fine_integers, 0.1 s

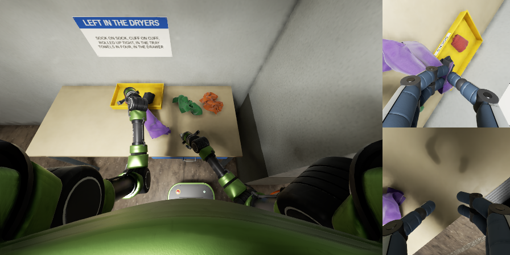R 439 38 917, 18 17 -97, -71 -66 -25, 34, tips 0 -26 145, 12 25 147, -12 25 147. L 647 361 1123, 46 32 -83, 68 47 56, 0, tips 0 10 147, 12 -4 147, -12 -7 148. Base. Head 0 63. Camera 97 1 1813, 45 0 -89, 0 -100 0
43920,3791,91690,-26624,11565,-1476,3373,0,-2588,14548,1152,2479,14693,-1152,2510,14654,64718,36130,112299,12889,24469,7554,0,0,1035,14675,1151,-441,14744,-1152,-729,14831,0,0,0,2,10997

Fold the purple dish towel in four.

43908,3792,91695,-26624,11565,-1475,3356,0,-2653,14613,1152,2468,14698,-1151,2454,14690,65045,36206,111924,12884,24458,7550,0,0,-1748,13119,1152,1605,13623,-1151,1606,13626,4,7,-3,13,10991
